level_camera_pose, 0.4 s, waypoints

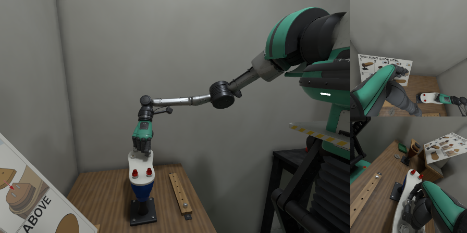R -105 321 637, 1 100 0, 2 0 -100, 5, tips 18 32 106, 18 60 108, 7 45 64, -10 43 57, -22 42 52. L -37 -151 229, -13 68 72, 85 -29 43, 96, tips 15 12 123, 21 -106 124, 4 -106 125, -13 -107 122, -28 -104 102. Base. Camera 494, 1 24 97, 100 -2 0
R474580409501600500502500400005t500500500i500500500m500500500r500500500l500500500 L491462307487568572585471543096t500500500i500500500m500500500r500500500l500500500 B500500500

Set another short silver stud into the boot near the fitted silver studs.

R474581409500600500478500402000t500502499i501495497l501499501
